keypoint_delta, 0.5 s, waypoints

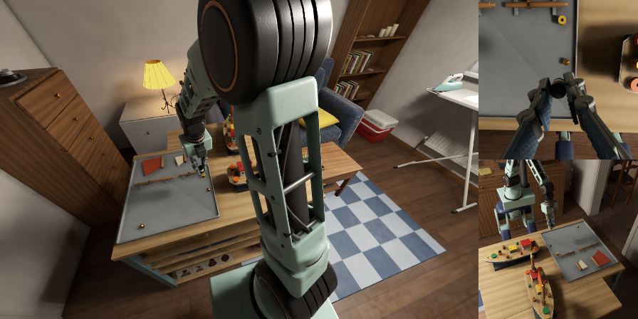R -162 508 464, -9 99 14, 85 0 52, 18. Base. Head -16 45. Camera 1532, 0 71 71, 100 0 0

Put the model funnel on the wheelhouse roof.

R597446542516501508485501489 B500500500 E502499
